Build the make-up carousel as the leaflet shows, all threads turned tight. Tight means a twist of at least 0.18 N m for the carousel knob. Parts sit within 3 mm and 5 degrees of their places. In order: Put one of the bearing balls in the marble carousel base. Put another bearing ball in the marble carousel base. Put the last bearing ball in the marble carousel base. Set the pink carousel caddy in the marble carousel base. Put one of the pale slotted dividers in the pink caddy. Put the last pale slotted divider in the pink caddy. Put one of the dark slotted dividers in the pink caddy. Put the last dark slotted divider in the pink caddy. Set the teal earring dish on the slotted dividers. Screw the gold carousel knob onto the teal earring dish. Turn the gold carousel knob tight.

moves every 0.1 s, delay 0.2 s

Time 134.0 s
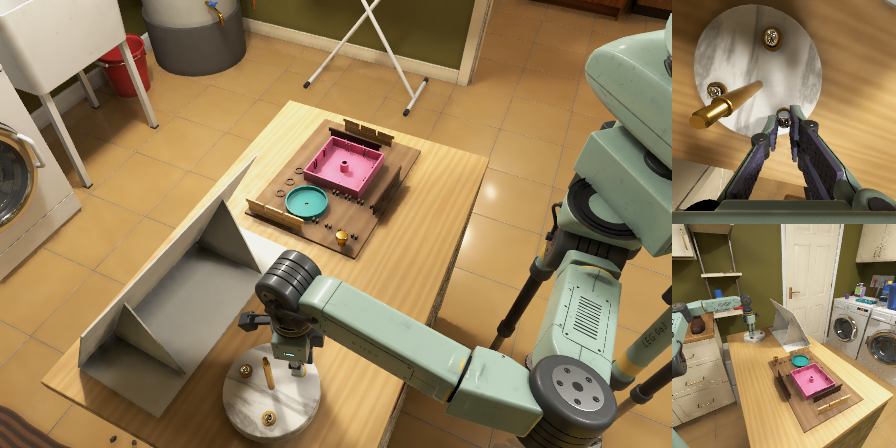C549 R487700344500600500514500599014e569646306

R499504500
R499508500
R499509500
R500507500
R500503501
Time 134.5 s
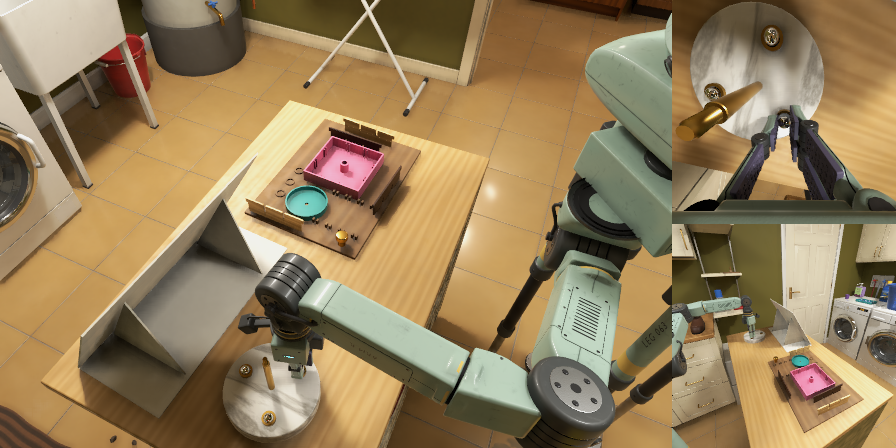C549 R487702344500600500514500599014e569647306

hold
hold
R500500500
R500500500500501500510
R500500500500501500508
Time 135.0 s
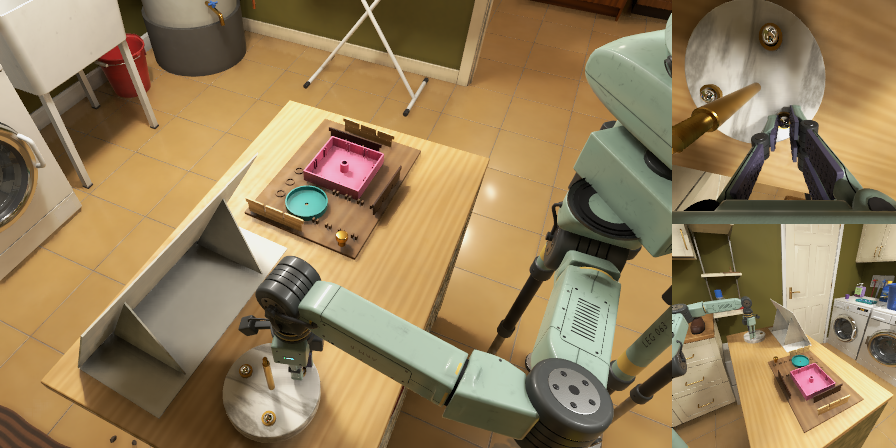C549 R487703344500600500514500599014e569647306

hold
hold
hold
hold
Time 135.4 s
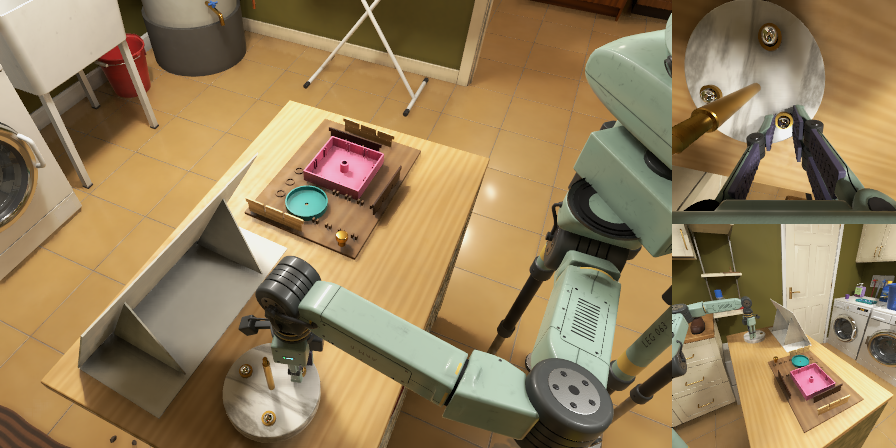C549 R487703344500600500515500599022e569647306

R500493500
R500485501
R502479510
R504480522500501500500
R506487536499502500500
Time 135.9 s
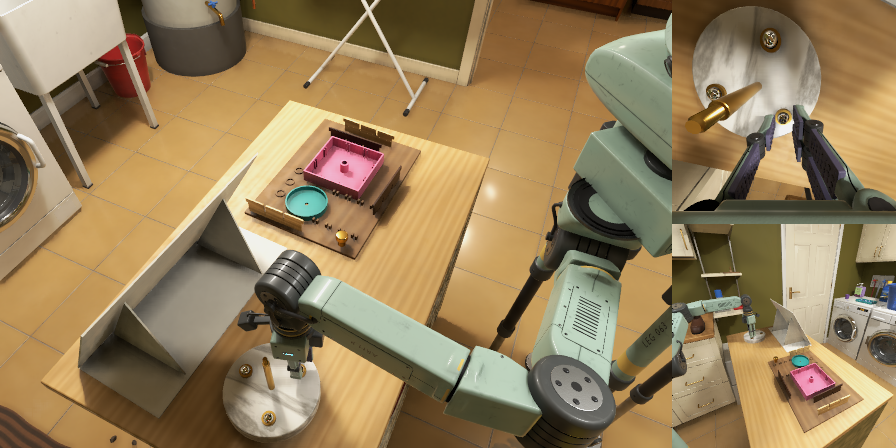C549 R487698346500600500515500599022e568644307

R507496546500502500516
R508500550500503500500
R509501551500503500500e480499514
R508500551500503500500
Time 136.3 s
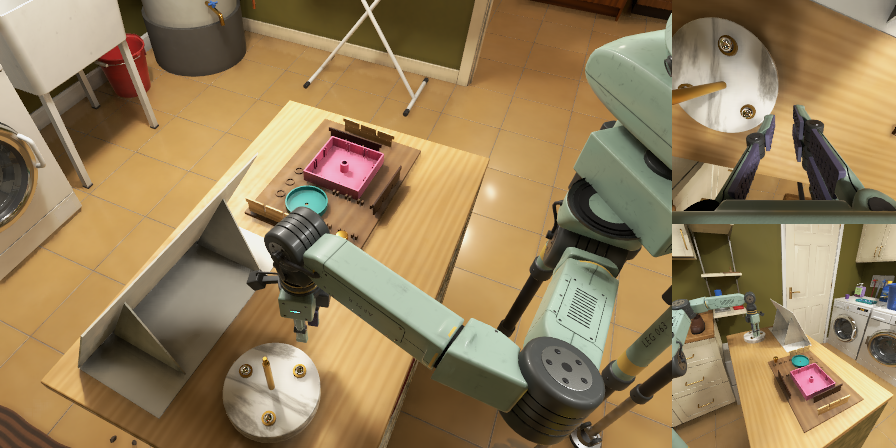C549 R490694362499600500517500598025e565641310

R508500551
R509501551501503499500
R508501549501503500500
R508500550501503500500
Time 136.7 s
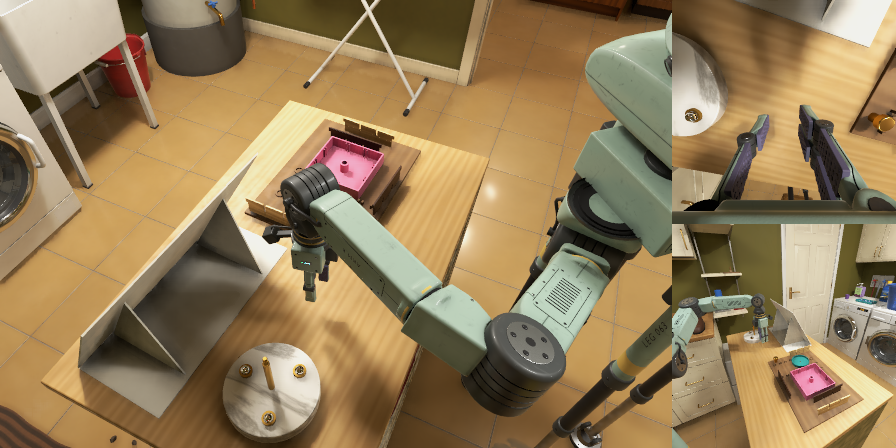C549 R494695387500600499522501598038e553639319

R509500550500503500500
R509501551500503500500
R508501551501502500500
R507500551501502500500
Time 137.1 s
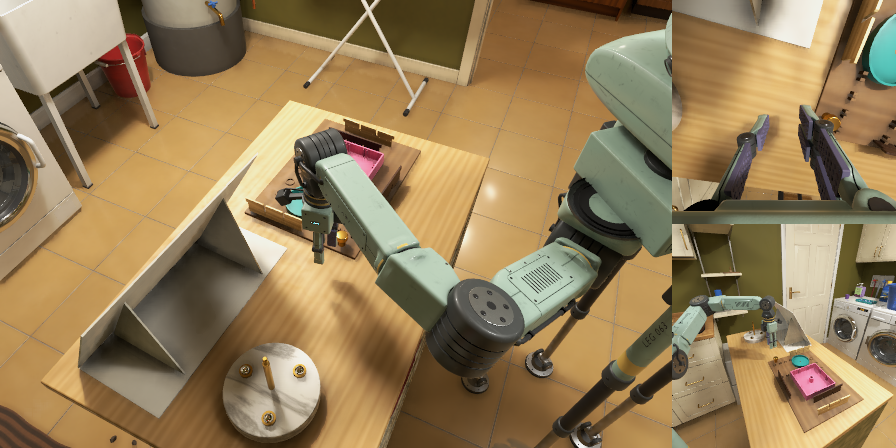C549 R497695409500600499527501596038e543637332

R508500550500503500500
R509500550500503500500
R509500550501503500500
R508501551501503500500
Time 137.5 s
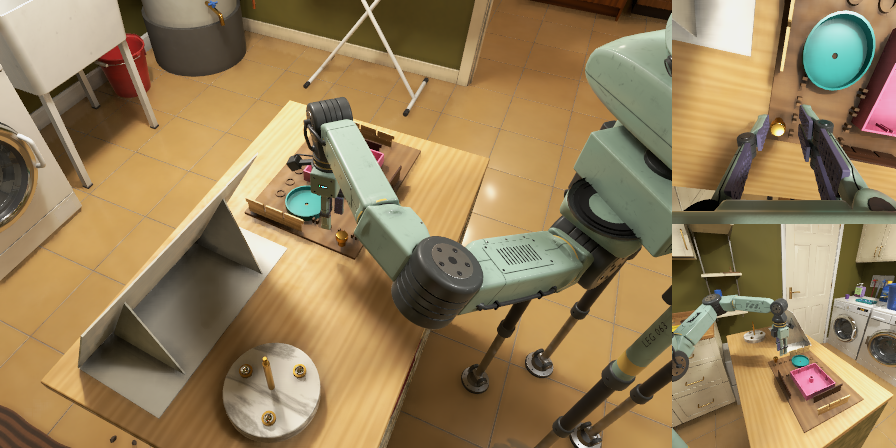C549 R501695431500600499530501595038e534636348

R508501551501503500500
R508500549500503500500
R509500549
R509500549501502501500
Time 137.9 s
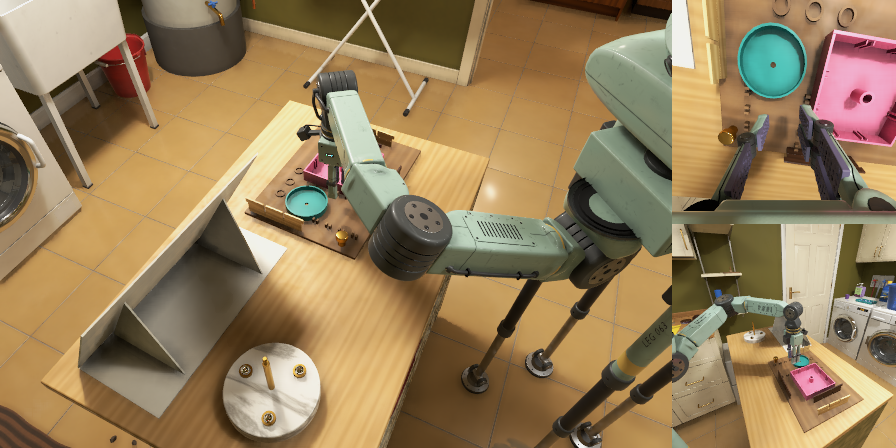C549 R504695454500600499534501594038e528636367

R508501548501503501500
R506502540501503500500
R505504532
R503507518
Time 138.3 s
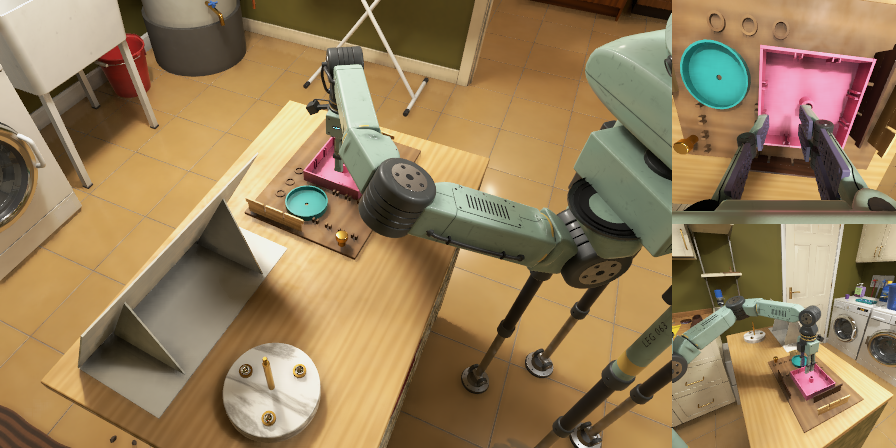C549 R507696474500600499538501593038e526637386

R501510507
R499507501
hold
R500500500
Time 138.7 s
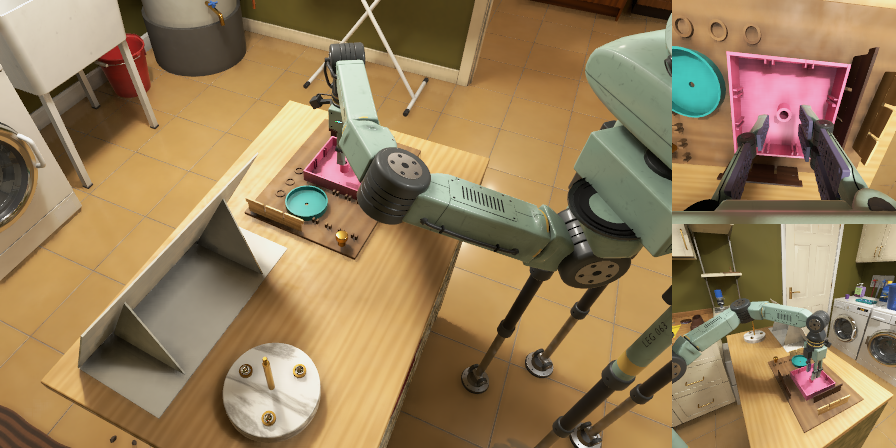C549 R508699479500600500538500592038e525639391

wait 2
R500508500
R500515500
R500517500
R500514499
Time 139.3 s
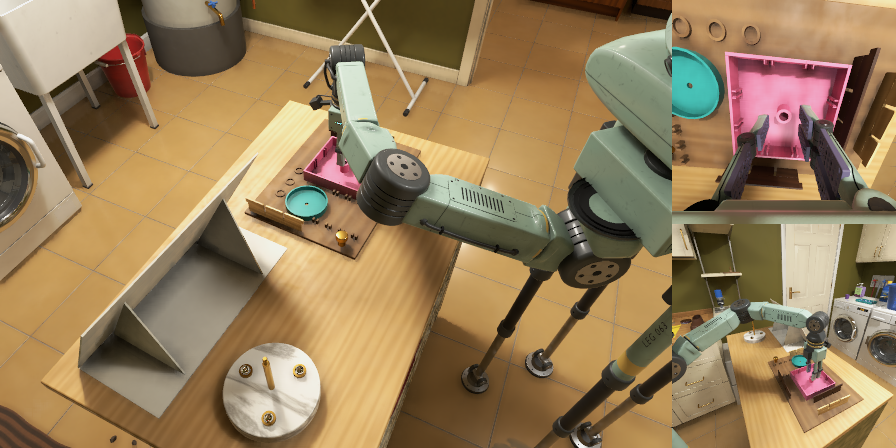C549 R508700479500600500538500592038e525639390

R500510500
R500507500
hold
hold
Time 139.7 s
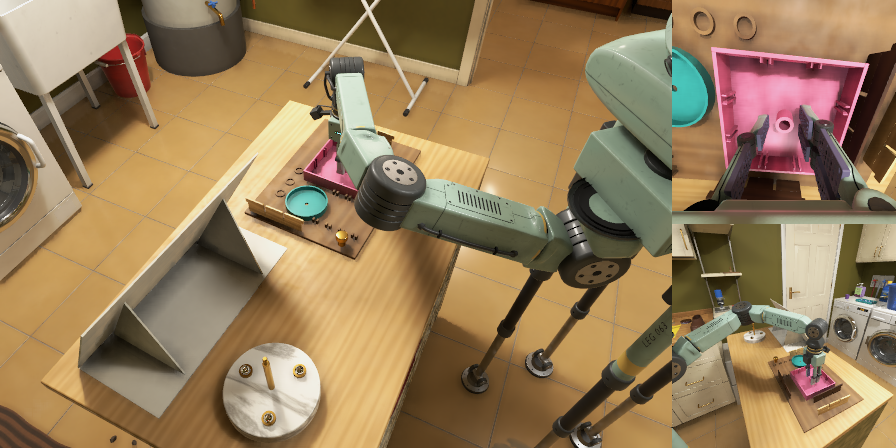C549 R508706479500600500538500592038e524642390

R500500500500501500472
hold
hold
hold
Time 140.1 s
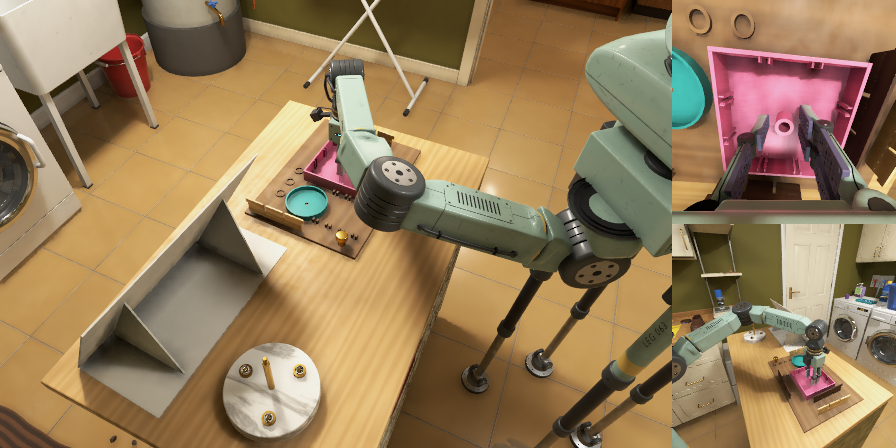C549 R508707479500600500539500592034e524643390

hold
hold
hold
hold
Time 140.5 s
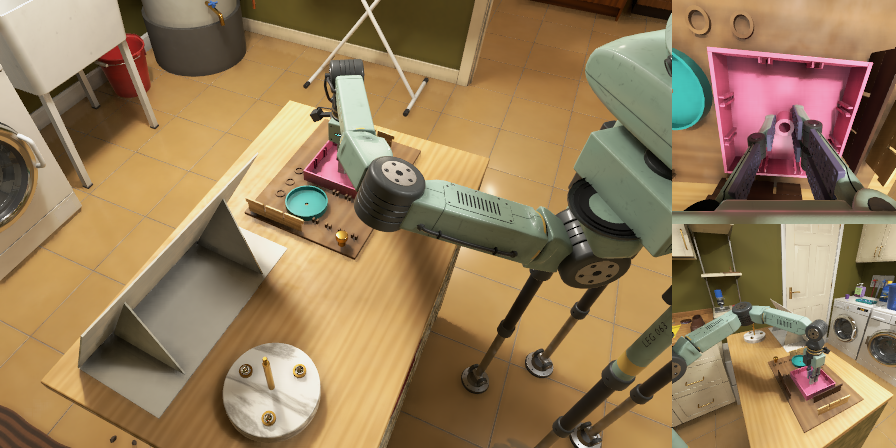C549 R508707479500600500539500592020e524643390

hold
hold
R500492500
R499483498
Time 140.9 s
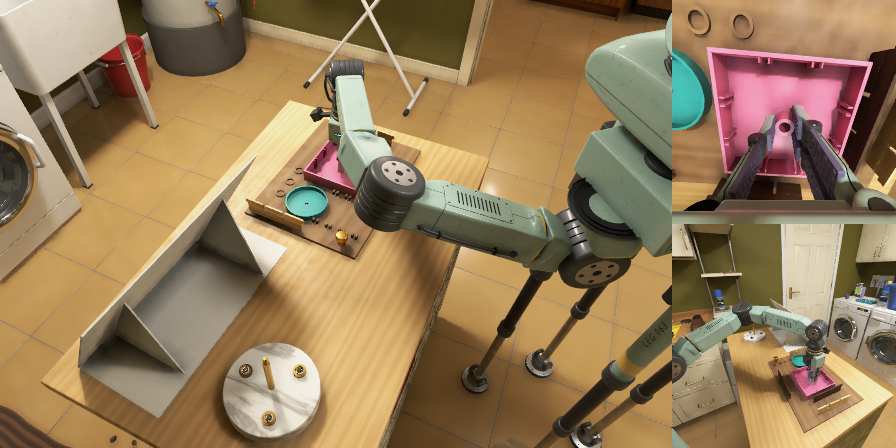C549 R508707479500600500539500592020e524643390

R497476488
R494474476e502490477
R491479463
R489485454
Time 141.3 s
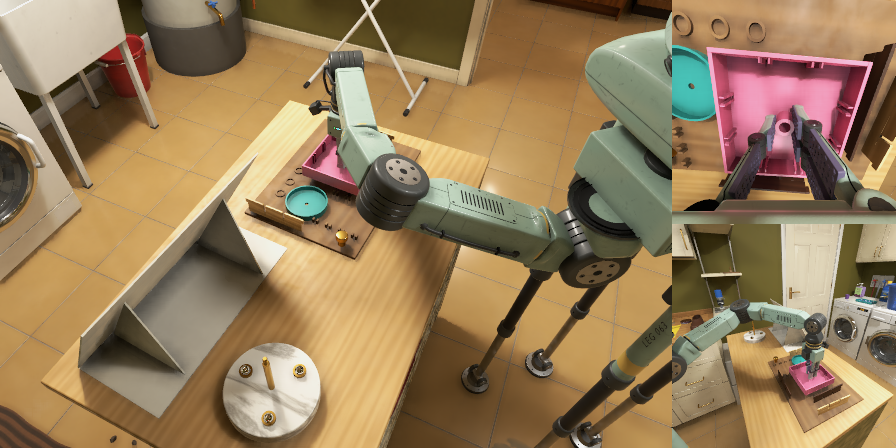C549 R507699474500600500539500592020e525639385

R488488450
R489488451
R489488451499501500500
R488488451
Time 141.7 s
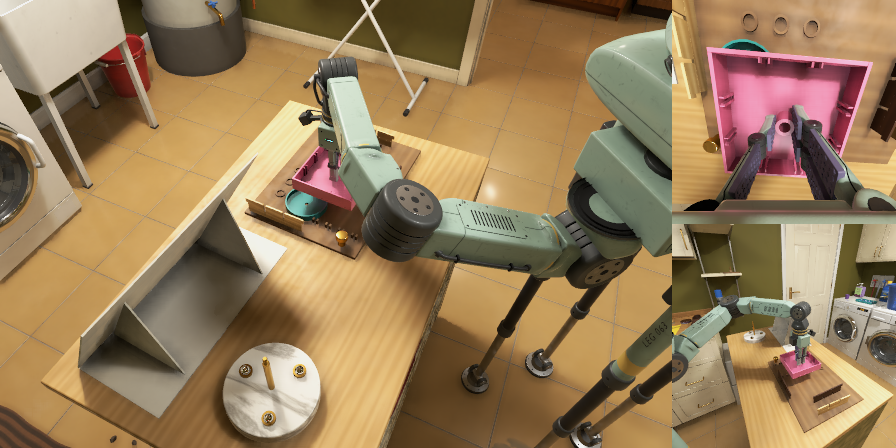C549 R502693453500600501539500592020e528636366

R488488452
R488488450
R488488452
R488488452
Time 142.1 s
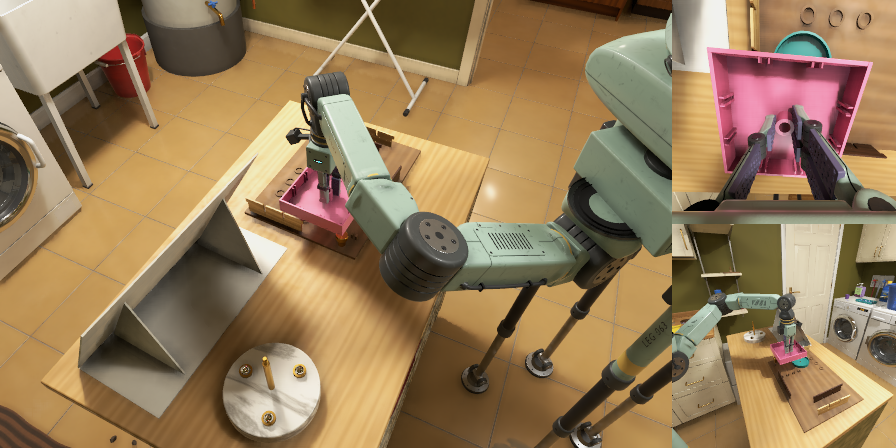C549 R497687431500600500540500592020e534634349

R488488451
R488488450500501500500
R489488452
R488488451
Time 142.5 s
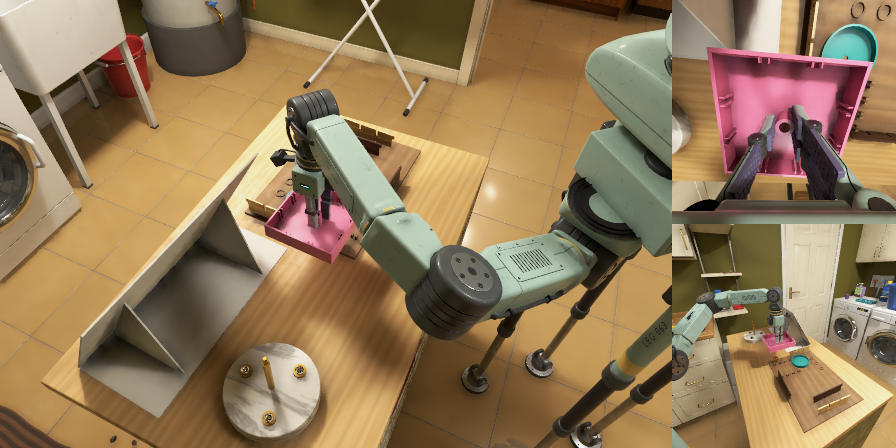C549 R492682410500600500540500591020e542634335

R488488452
R488488451
R489489452e513504484
R488488452499501500500
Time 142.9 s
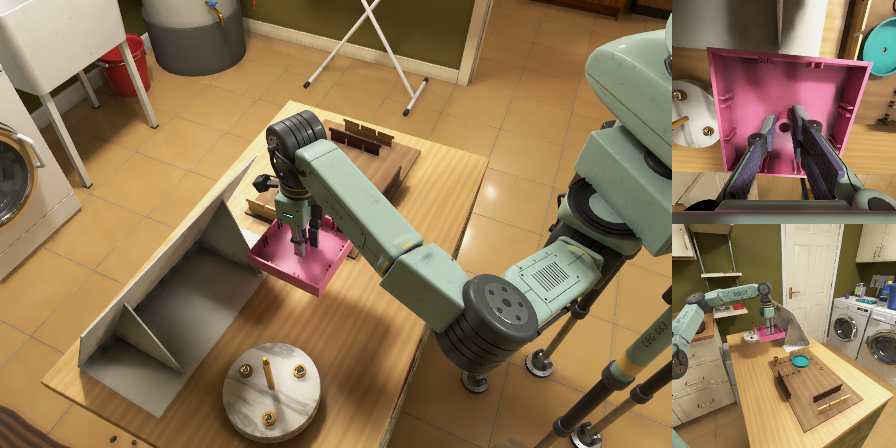C549 R487677388500600501541500591020e550634325

R488488452
R488488452
R488488450
R488488451
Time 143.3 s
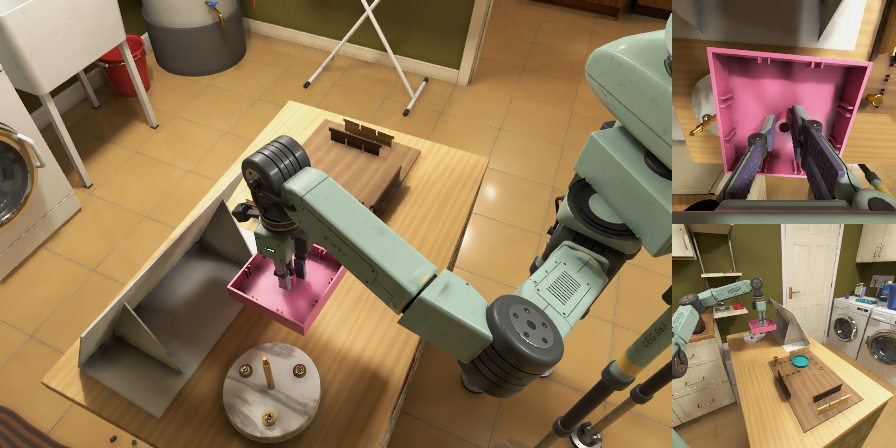C549 R482672366500600500542500591020e555635320

R489489453
R489490454
R491497461
R493506472499501500500
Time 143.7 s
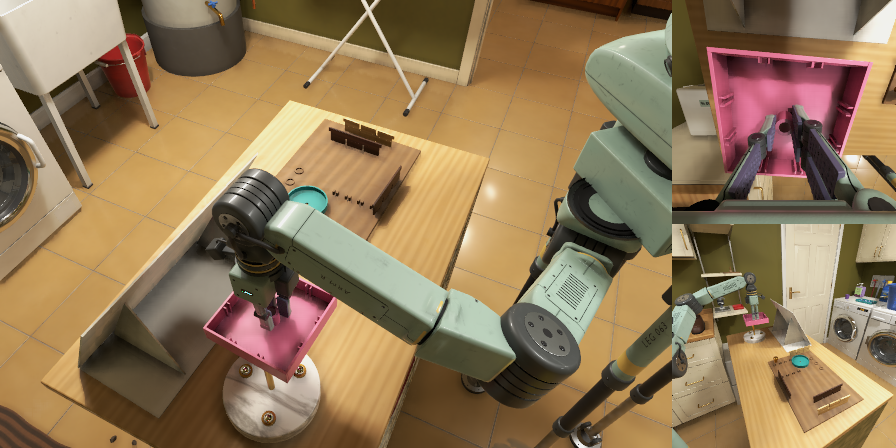C549 R477667345500600500542500591020e558635317

R496511485
R498512496
R500507500
hold
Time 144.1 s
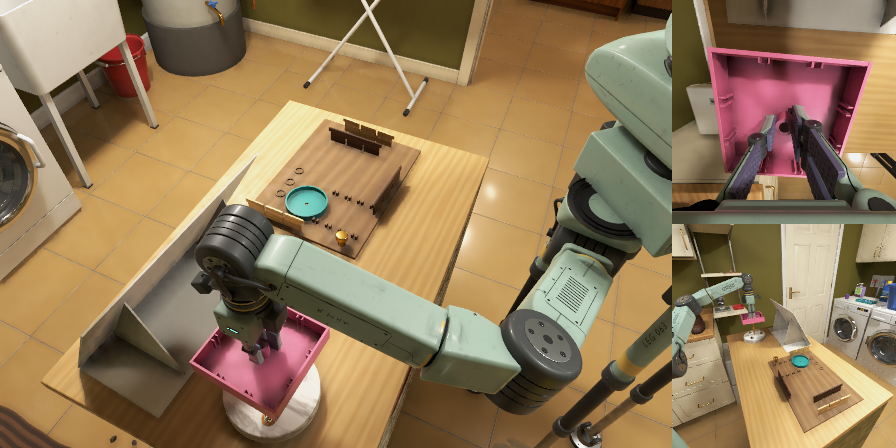C549 R475671337500600500542500591020e559637316

hold
hold
hold
R500505500
R500510500501499500500
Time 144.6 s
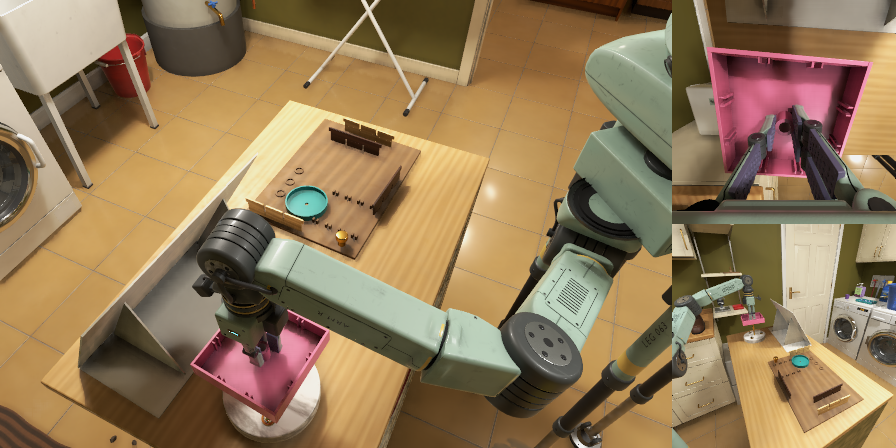C549 R475672337500600500542500591020e559637316

R500512500
R500512500
R501511500
R501510500
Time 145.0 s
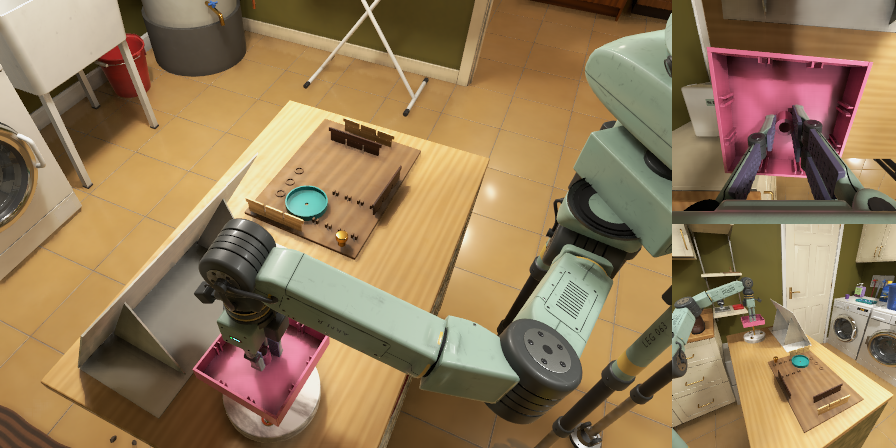C549 R475677337500600500542499591020e559640314

R500506500
hold
hold
hold
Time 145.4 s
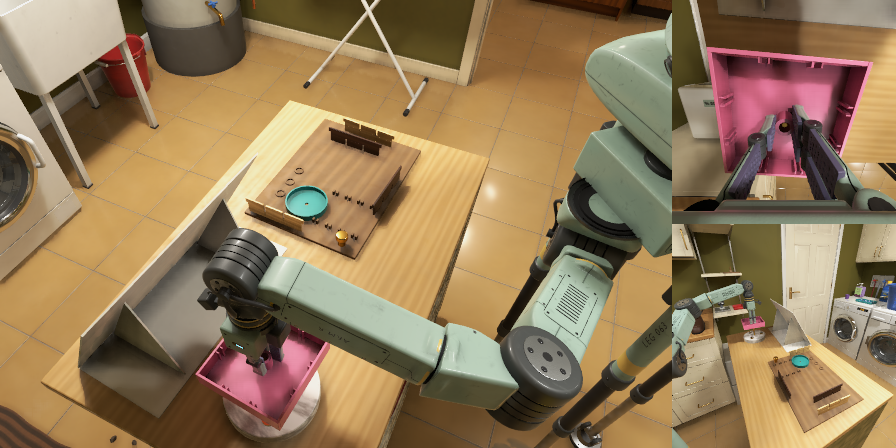C549 R475680337500600500541500591020e560641313

R500507500
R500515500
R500523500
R500526500
R500526500
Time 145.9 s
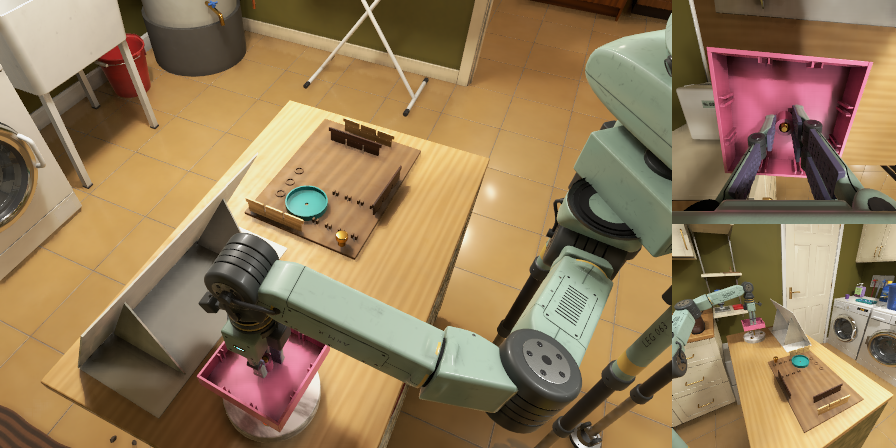C549 R475684337500600500542500591020e560644312

R500521500
R500515500
R500509500
R500506500
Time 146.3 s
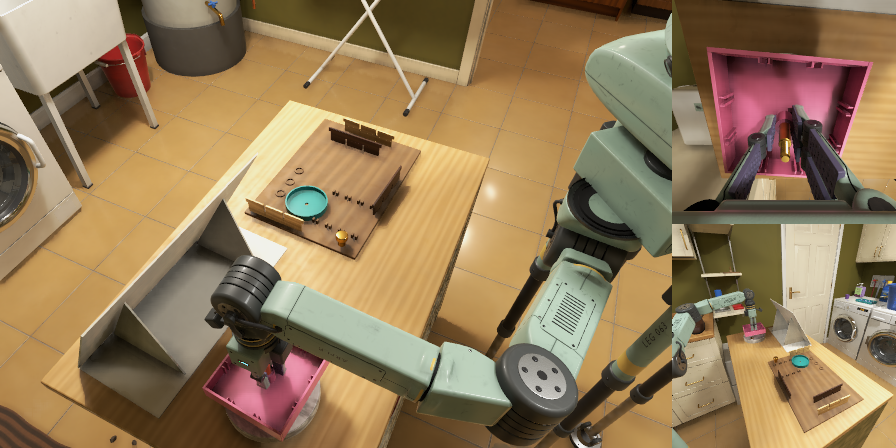C549 R475695337500600500542499591020e560649311

R500505500
R500503500
hold
hold
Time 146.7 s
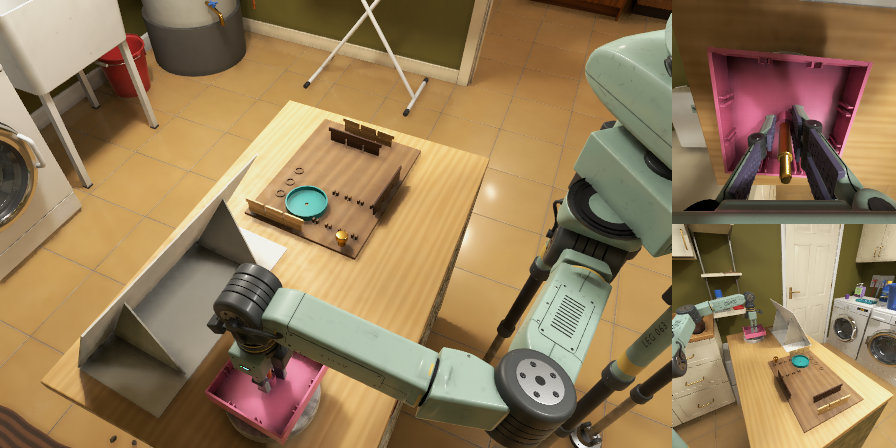C549 R475698337500600500541500591020e560650310

hold
R500500500500500500512
hold
hold
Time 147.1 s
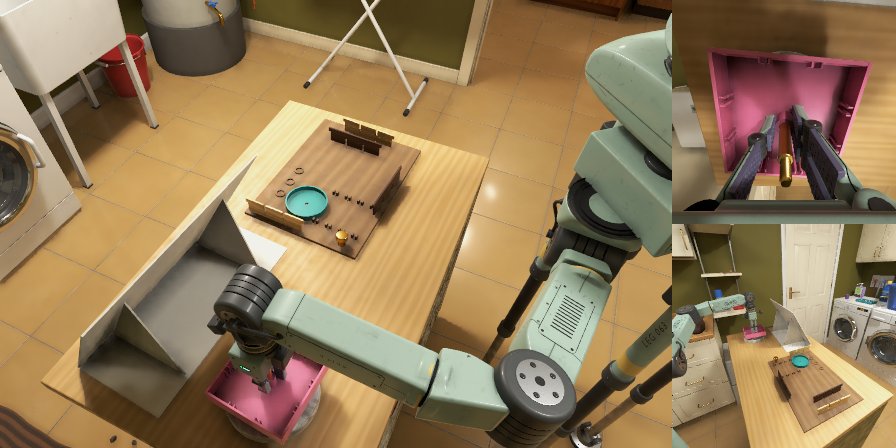C549 R475698337500600500542500591020e560650310

hold
hold
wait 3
R500493500
R500485500
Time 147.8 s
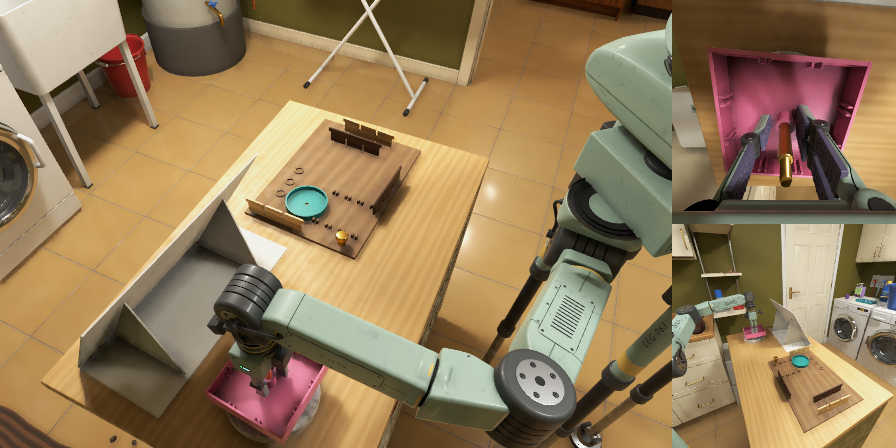C549 R475698337500600500541500591032e560650310

R500479500
R500475500
R500465500
R501456501
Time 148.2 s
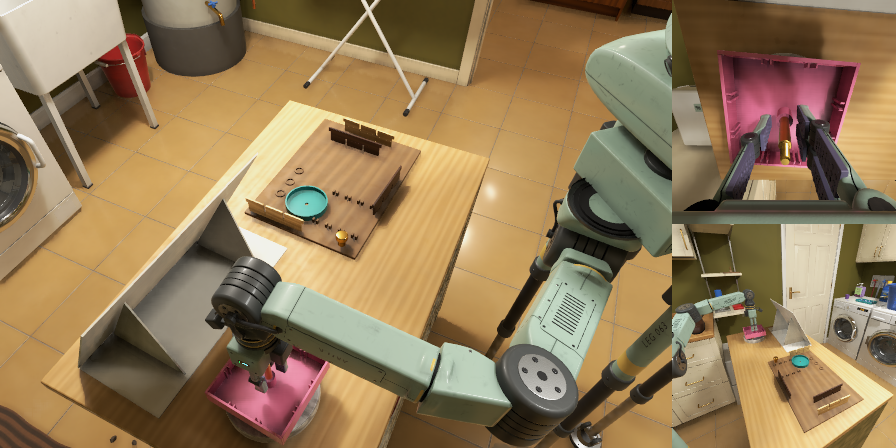C549 R475691337500600500542500591032e560646312

R502451506
R503452514500501500500
R506467529
R509483542
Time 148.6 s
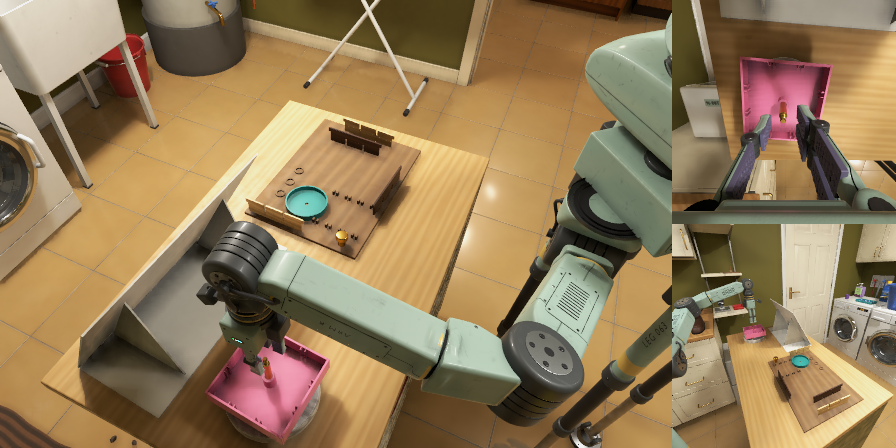C549 R476672339500600500542500591032e559636316

R511497550
R512505551500501500486
R511509551
R511509552
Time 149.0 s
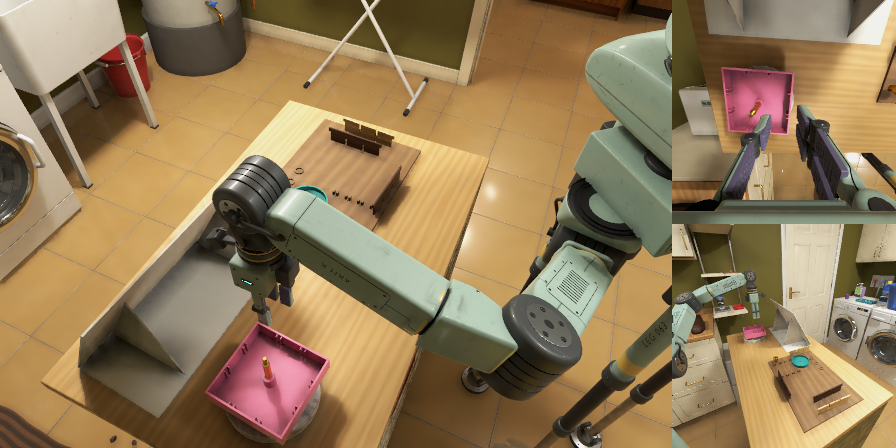C549 R480665358500600500542500591032e557632320

R511509551500501500500e486502512
R512509550
R512509551501501500500
R512509552
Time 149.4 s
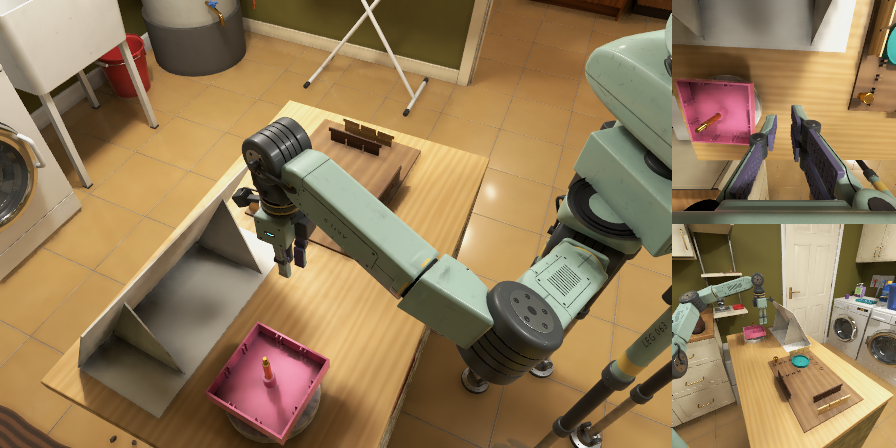C549 R484669380499600499544501590018e551632325

R511509551
R511509553501501499500
R511508552
R512508552500501500500
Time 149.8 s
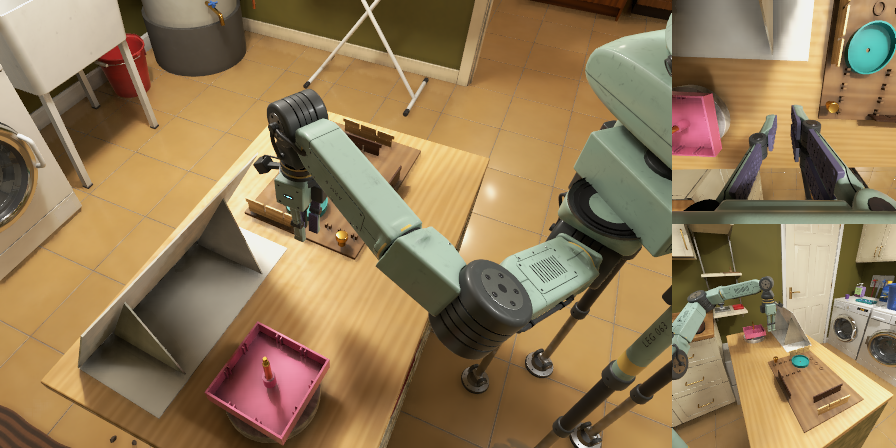C549 R489673400499600500544501590018e545631332

R512509551
R512509552501501500500
R511509552501501500500
R511509551
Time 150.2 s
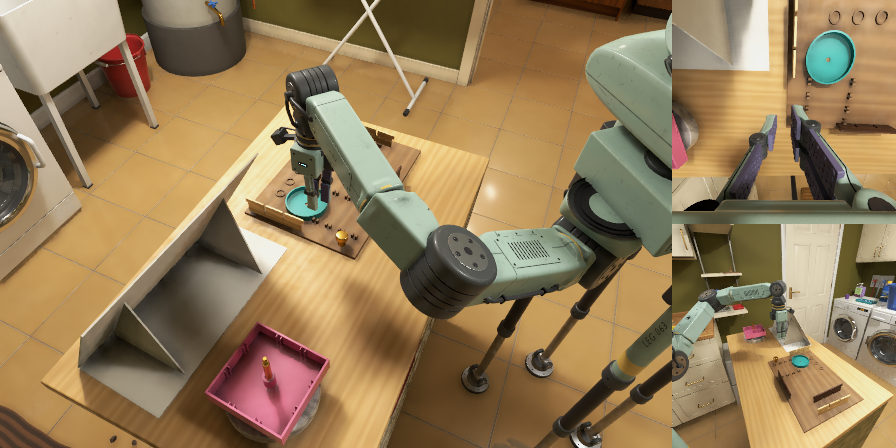C549 R494677426500600499546501589018e536630349

R512509551501501500500
R512508550
R511508550500501501500
R512509552
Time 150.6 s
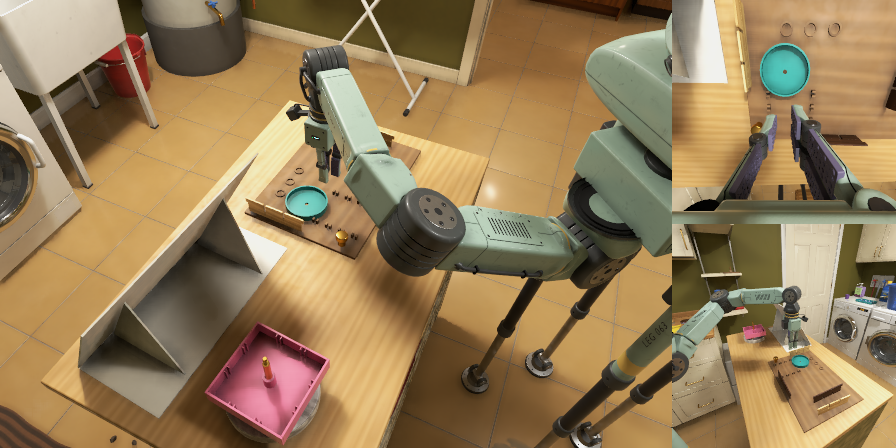C549 R499681448500600500547500588018e530631366

R511509552
R510509550501501500500
R511509551
R512509551
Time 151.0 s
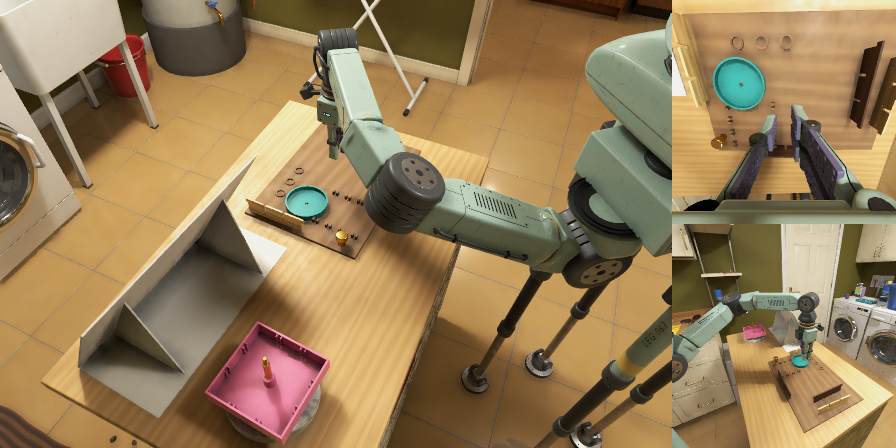C549 R504685471500600499548501588018e527633387

R512508551501501501500
R511508551
R511509550
R511509549500501500500
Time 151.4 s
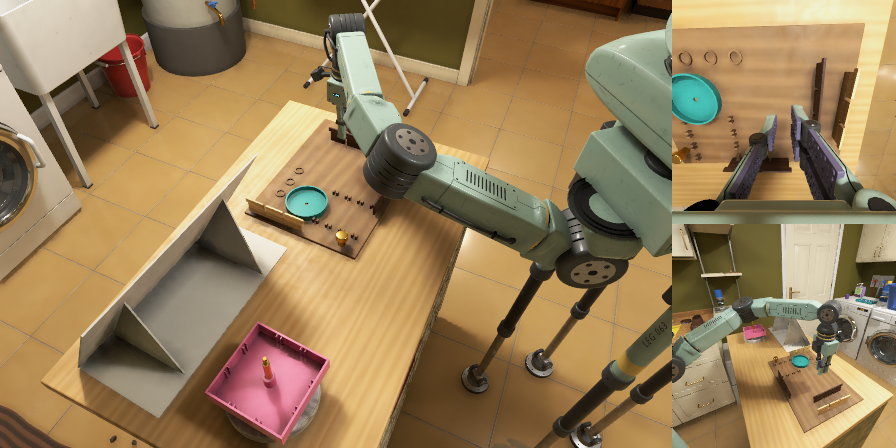C549 R509689494500600500549500587018e530636409

R509509542
R507509534501501501500
R503510519
R500511507
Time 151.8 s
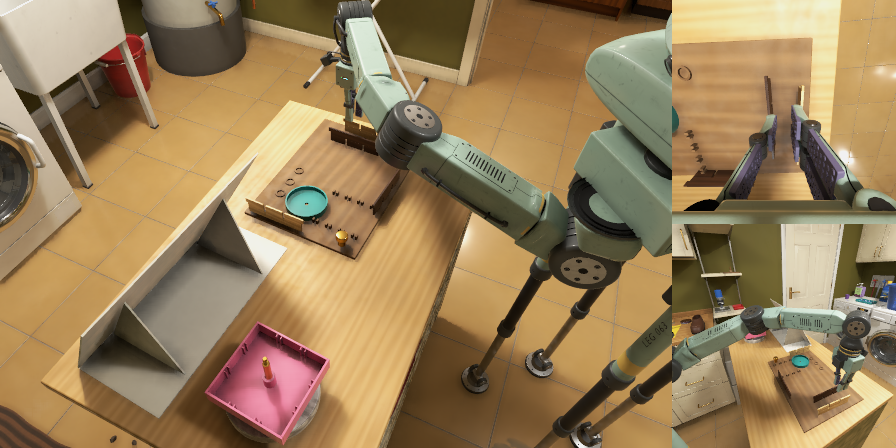C549 R514693514501600499550501587018e537642429

R499508501
hold
hold
hold
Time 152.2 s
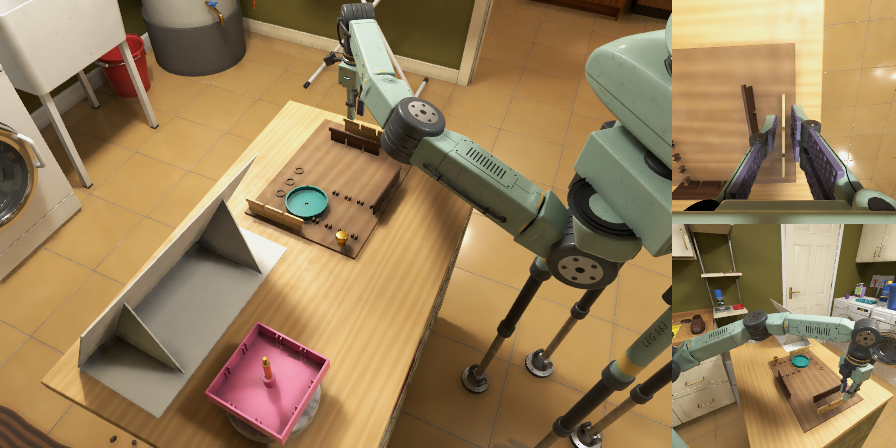C549 R514697517500600500550500587018e537643430

hold
R500506500
R500511500
R499512499
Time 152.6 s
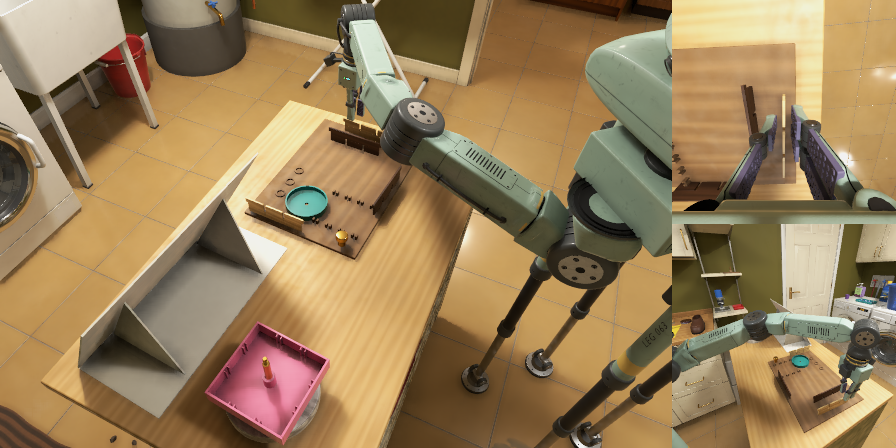C549 R514697517500600500550500587018e537644430

R499510500
R500507500
R500505500
R500503500
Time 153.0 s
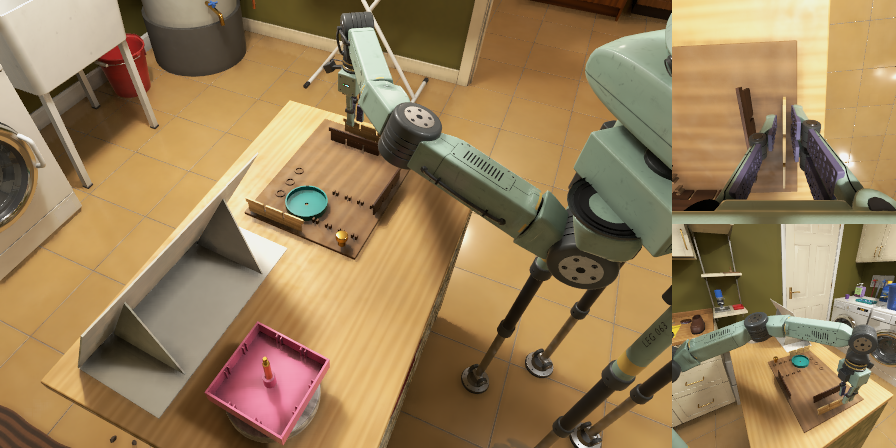C549 R514702517500600500550500586018e536646430

hold
hold
R500500500500500500482
hold
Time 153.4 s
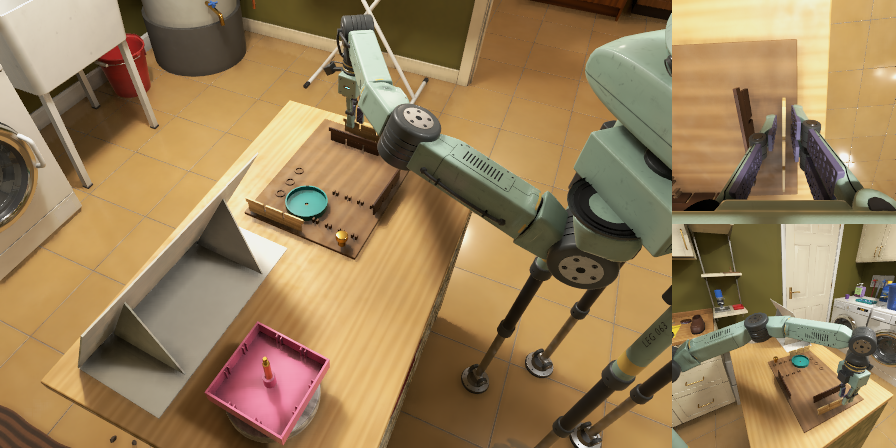C549 R514703517500600500550500587018e536646430

hold
hold
hold
hold
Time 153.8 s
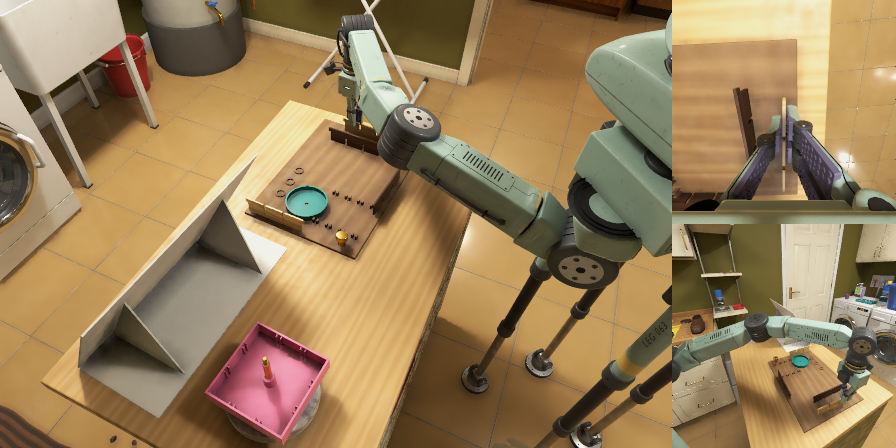C549 R514703517500600500550500587004e536646430

hold
hold
hold
hold
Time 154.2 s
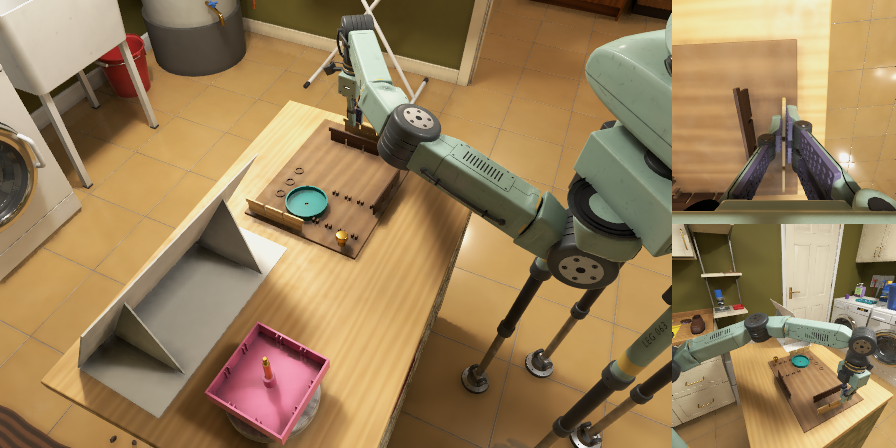C549 R514703517500600500550500587003e536646430

R500492500
R500482499
R499471494500501500500
R497465487500503500500
R493467473500507500500
